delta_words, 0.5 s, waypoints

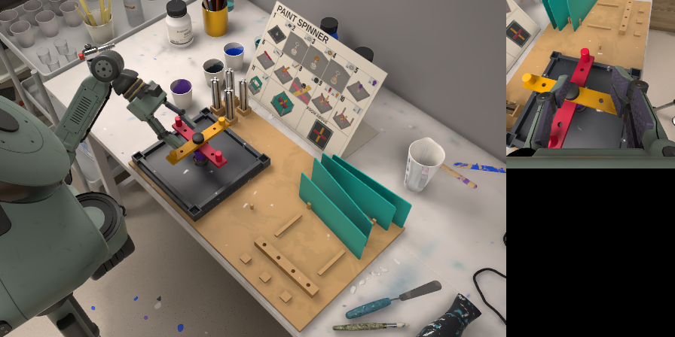R -189 1018 890, 71 61 -35, -49 7 -87, 57. Camera 1195, -1 80 61, 100 1 0

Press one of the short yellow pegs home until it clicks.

R right 33 down 11 away 28 tipaway 22 cw 8 tipleft 26 open 63
